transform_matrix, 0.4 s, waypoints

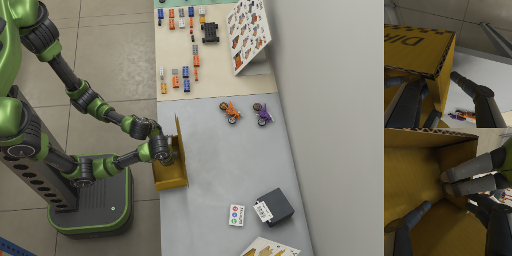R 540 -73 868, 14 68 -72, -8 73 67, 67, tips 0 -42 145, 12 44 147, -12 41 146. L 509 -30 836, 40 -13 -91, -5 98 -17, 8, tips 0 12 145, 12 -13 146, -12 -12 147. Base. Camera 611 -850 2419, 2 49 -87, 100 -8 -3
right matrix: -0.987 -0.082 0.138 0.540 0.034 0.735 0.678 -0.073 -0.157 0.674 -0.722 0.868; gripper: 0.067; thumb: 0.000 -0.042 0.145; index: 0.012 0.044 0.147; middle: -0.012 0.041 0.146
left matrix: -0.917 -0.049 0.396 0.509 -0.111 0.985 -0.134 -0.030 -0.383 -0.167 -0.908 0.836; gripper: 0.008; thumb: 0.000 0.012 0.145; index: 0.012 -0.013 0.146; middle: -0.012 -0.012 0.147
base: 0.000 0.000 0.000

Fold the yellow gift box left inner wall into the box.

right matrix: -0.988 -0.075 0.136 0.539 0.033 0.755 0.655 -0.067 -0.152 0.651 -0.743 0.888; gripper: 0.043; index: 0.012 0.010 0.141; middle: -0.012 0.030 0.146
left matrix: -0.917 -0.049 0.396 0.510 -0.111 0.985 -0.135 -0.031 -0.383 -0.167 -0.908 0.835; gripper: 0.000; thumb: 0.000 0.007 0.143; index: 0.012 -0.008 0.144; middle: -0.012 -0.005 0.144
